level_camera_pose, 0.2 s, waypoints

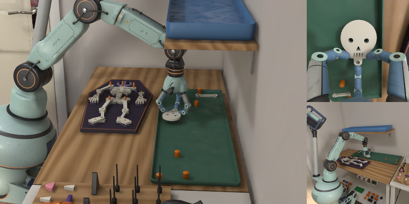R 86 723 1641, 0 100 0, -70 0 72, 37, tips 0 -28 133, 24 16 133, -19 11 130. Base. Camera 745, 0 38 92, 100 -1 0
R522681660500600500430500572037t500500500i500500500m500500500 B500500500

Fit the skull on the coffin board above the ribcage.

R518680665500600500446500584022t500505498i496494498m499501500
